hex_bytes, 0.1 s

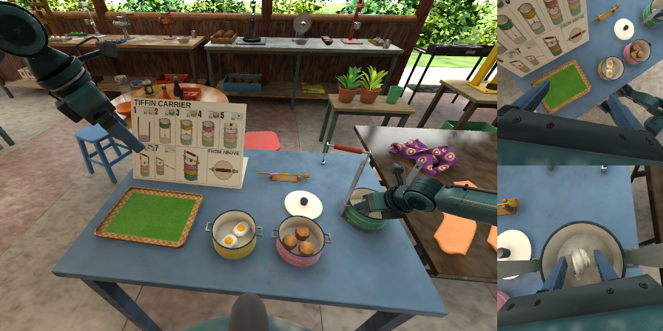R 368 527 426, -9 85 52, 100 5 8, 50. L -255 238 387, 31 92 23, 64 -1 -77, 109. Base. Head 0 40. Camera 1389, 0 64 77, 100 0 0

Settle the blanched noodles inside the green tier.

800800800800800800C94800800800800800800013800800800800800
